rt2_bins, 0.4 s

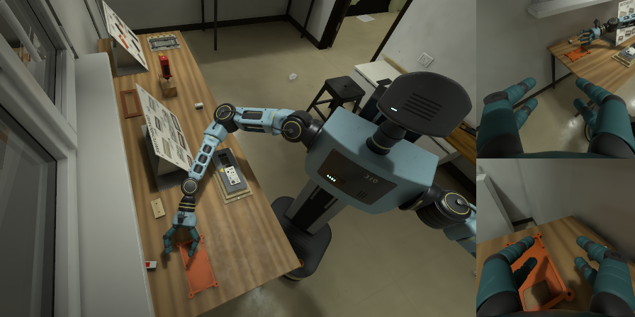R 579 -325 88, 77 50 -39, 54 -84 0, 61, tips 19 -39 131, 19 39 131, -19 39 131, -19 -38 131. L 522 256 302, 35 -77 -54, -91 -42 0, 58, tips 19 37 131, 19 -37 131, -19 -37 131, -19 37 131. Base. Camera 654 -105 933, -50 -30 -81, -61 79 9

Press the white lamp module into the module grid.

0 179 92 124 122 138 117 116 128 128 128 128 128 128 128 128 128 128 128 128 128 128 128 128 128 128 123 128 128 128 128 128 128 128 128 128 128 128 128 128 128 128
